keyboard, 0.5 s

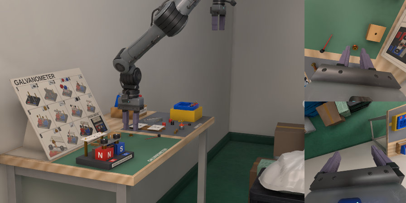R 362 25 2382, 0 100 0, -50 0 -87, 94. L -84 415 1691, 0 100 0, -92 0 39, 32. Base. Camera 452, 0 18 98, 100 -1 0

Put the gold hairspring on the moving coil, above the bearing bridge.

L> f20
